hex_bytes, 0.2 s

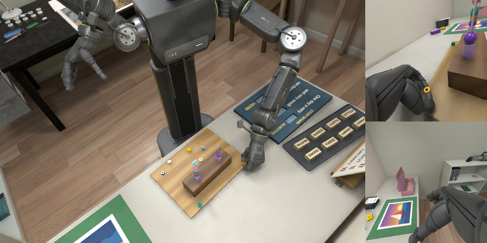R -321 435 522, 20 77 -61, -97 8 -21, 81, tips 13 -10 103, 18 89 104, 3 90 105, -11 90 102, -24 88 86. L 121 898 490, -42 90 -2, -5 0 100, 5, tips 15 -24 91, 16 -48 92, 5 -37 62, -8 -33 55, -18 -33 50. Base. Camera 906, -10 77 63, 99 13 0

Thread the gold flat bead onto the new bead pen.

8008008008008008000008008008008008008008008008008008008008008008008037FC802800800800FFF8007F17E98038077E08008007E58007F47F97FE8007F4800800800
